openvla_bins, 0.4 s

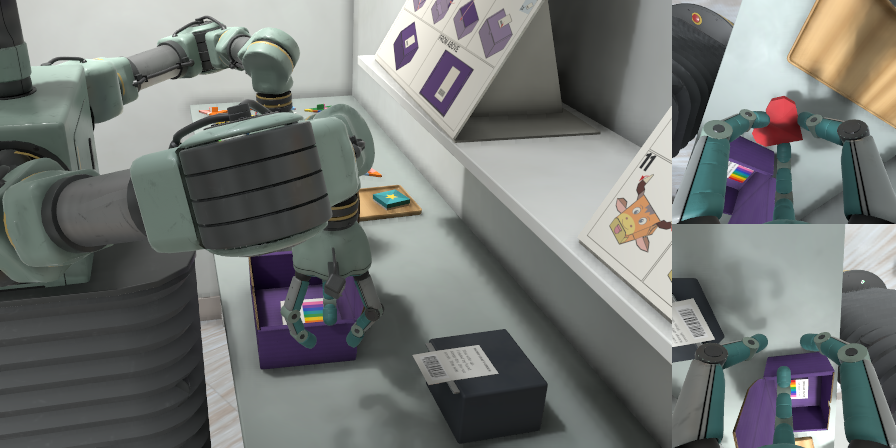R -6 128 884, -1 90 45, -89 -21 41, 44, tips 0 -30 147, 26 15 147, -26 15 147. L -98 -59 1275, 3 89 45, 27 -44 86, 37, tips 0 26 146, 23 -14 146, -23 -13 146. Base. Camera 1386, 1 -90 -44

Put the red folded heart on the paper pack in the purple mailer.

128 128 128 128 128 128 79 128 128 128 128 128 128 128 128 128 134 159 63 128 133 132 40 128 128 128 128 128 128 128 128 128 128 128 128
